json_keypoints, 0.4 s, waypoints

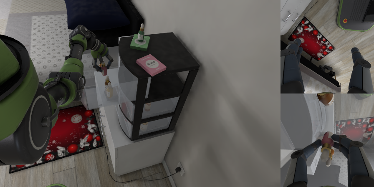R 707 37 1069, 10 -10 -99, -70 70 -14, 24, tips 0 -22 145, 12 19 146, -12 20 146. L 364 222 804, 0 0 -100, -100 0 0, 126, tips 0 75 145, 12 -74 147, -12 -74 147. Camera 26 -452 1779, 63 23 -74, 44 -89 9
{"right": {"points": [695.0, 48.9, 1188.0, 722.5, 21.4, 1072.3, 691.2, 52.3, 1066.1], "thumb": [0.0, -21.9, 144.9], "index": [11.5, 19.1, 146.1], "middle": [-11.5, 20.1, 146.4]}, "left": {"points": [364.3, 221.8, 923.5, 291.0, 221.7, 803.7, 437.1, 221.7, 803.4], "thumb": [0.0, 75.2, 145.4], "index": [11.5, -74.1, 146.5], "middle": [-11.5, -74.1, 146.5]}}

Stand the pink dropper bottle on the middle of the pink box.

{"right": {"points": [692.1, 51.0, 1298.6, 714.2, 28.8, 1181.9, 693.5, 49.3, 1177.7], "thumb": [0.0, -11.1, 141.7], "index": [11.5, 9.7, 143.2], "middle": [-11.5, 9.8, 143.6]}, "left": {"points": [364.1, 221.5, 923.6, 290.8, 221.5, 803.7, 436.9, 221.5, 803.5]}}
